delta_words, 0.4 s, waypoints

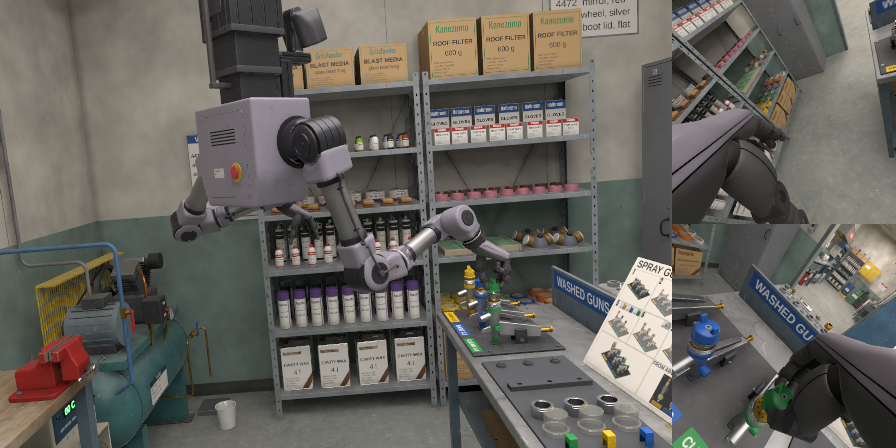R 415 401 1508, 0 100 -1, 96 0 26, 24, tips 15 26 124, 22 65 126, 5 65 125, -12 43 56, -28 40 51. L -141 300 1962, 0 100 0, -76 0 -65, 96, tips 15 12 123, 26 -105 124, 5 -106 125, -16 -106 122, -40 -102 103. Base. Camera 583, -1 13 99, 100 8 0

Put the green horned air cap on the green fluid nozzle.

R right 1 down 3 tipaway 0 close 15t501511497i499493498m500496499r500499501l500500500 L right 0 B500500500
